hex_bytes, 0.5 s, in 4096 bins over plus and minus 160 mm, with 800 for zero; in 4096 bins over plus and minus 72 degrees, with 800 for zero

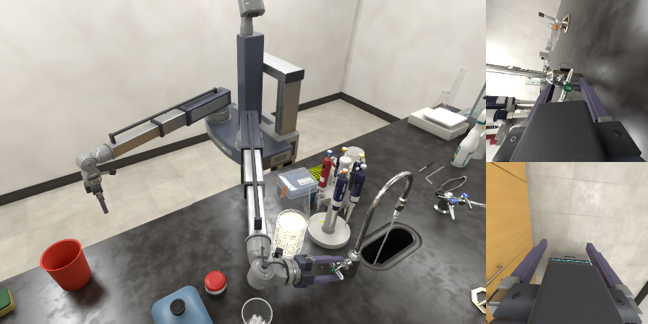R -637 935 931, 0 100 0, -52 0 86, 80. L 265 757 487, 94 25 22, -15 91 -38, 51. Camera 1716, -1 60 80, 100 1 0

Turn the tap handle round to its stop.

8008018008008008000008027FF80080180FE14600
